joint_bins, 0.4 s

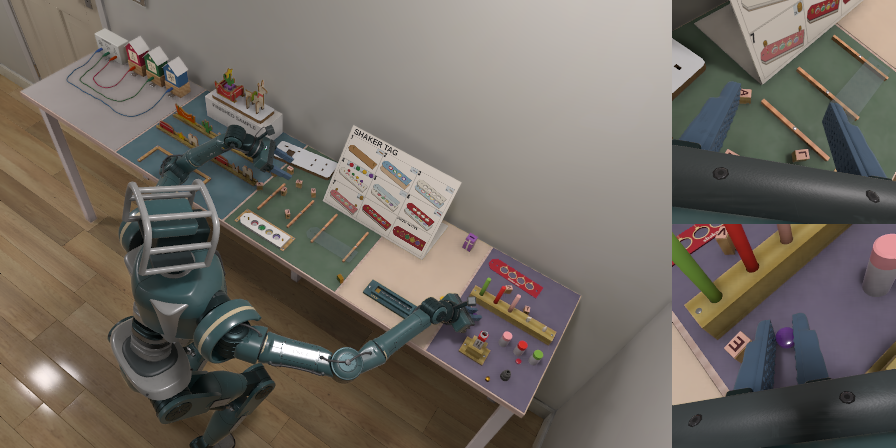R joints 77 53 -66 52 -125 42 25, 709 -560 46, 79 -28 -55, -34 -94 0, 16. L joints 68 48 -33 108 -102 78 8, 537 173 186, 61 -54 -58, -66 -75 0, 70. Torso joints 246. Base. Camera -270 -874 1518, 45 44 -77, 76 -64 8

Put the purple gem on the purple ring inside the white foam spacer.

118 162 134 210 152 137 117 32 128 128 128 128 128 128 128 161 128 128 128 128
